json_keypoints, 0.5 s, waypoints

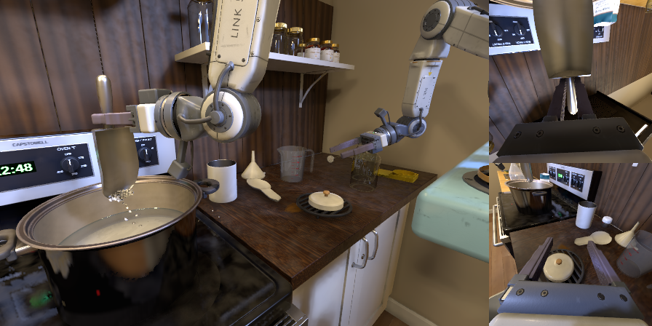R 691 -173 187, 53 78 -32, 83 -56 0, 70. L 772 460 327, 87 49 -4, -49 87 0, 16. Camera 307 516 355, 76 -59 -27, -61 -79 -1
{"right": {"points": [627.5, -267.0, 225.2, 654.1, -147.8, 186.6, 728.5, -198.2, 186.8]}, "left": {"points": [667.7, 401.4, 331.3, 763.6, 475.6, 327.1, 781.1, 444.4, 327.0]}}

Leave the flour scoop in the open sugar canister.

{"right": {"points": [627.6, -267.1, 225.2, 654.2, -147.9, 186.5, 728.6, -198.3, 186.7]}, "left": {"points": [633.4, 382.3, 294.5, 730.5, 448.2, 321.6, 740.3, 430.7, 321.6]}}
